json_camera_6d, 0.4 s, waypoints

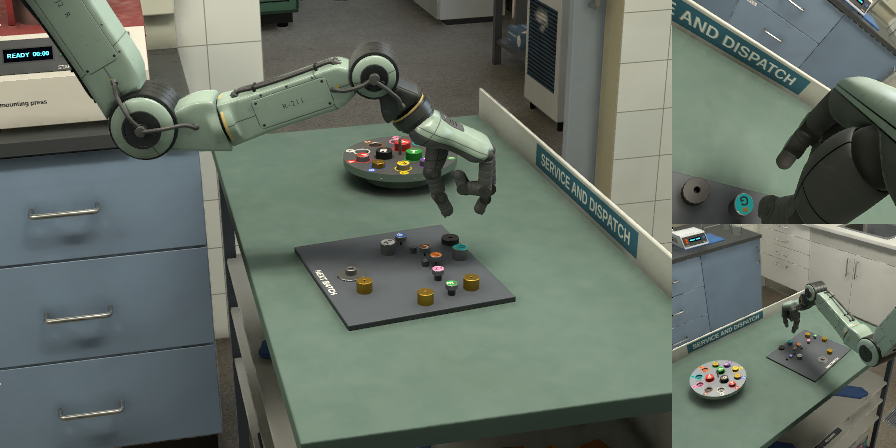R 196 -30 1722, 8 91 40, 100 -8 -3, 17, tips 20 31 148, 21 81 150, 8 52 90, -13 48 79. Base. Camera 1640, -3 -92 -39
{"arm": {"position": [0.196, -0.030, 1.722], "rotation": [-0.002, -0.405, 0.914, 0.997, -0.075, -0.032], "gripper": 0.017, "thumb": [0.020, 0.031, 0.148], "index": [0.021, 0.081, 0.150], "middle": [0.008, 0.052, 0.090], "ring": [-0.013, 0.048, 0.079]}, "base": [0.000, 0.000, 0.000]}

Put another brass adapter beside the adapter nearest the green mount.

{"arm": {"position": [0.198, 0.028, 1.647], "rotation": [0.163, -0.400, 0.902, 0.983, -0.010, -0.182], "gripper": 0.016, "thumb": [0.020, 0.031, 0.148], "index": [0.020, 0.080, 0.150], "middle": [0.008, 0.051, 0.089], "ring": [-0.014, 0.048, 0.079]}, "base": [0.001, 0.000, 0.000]}
